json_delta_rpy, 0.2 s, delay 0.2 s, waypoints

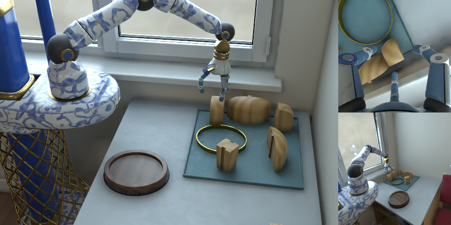R 584 196 149, -9 -10 -99, -50 87 -5, 89, tips 0 -53 147, 45 26 147, -46 26 146. Base. Camera 703 -1321 1112, -16 80 -57, 98 18 -2

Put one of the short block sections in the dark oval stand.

{"arm": {"position": {"x": 0.2, "y": 0.3, "z": -10.2}, "thumb": {"thumb_x": 0.0, "thumb_y": -0.7, "thumb_z": 0.0}, "index": {"index_x": 0.3, "index_y": 0.2, "index_z": 0.0}, "middle": {"middle_x": -0.6, "middle_y": 0.3, "middle_z": 0.7}}}
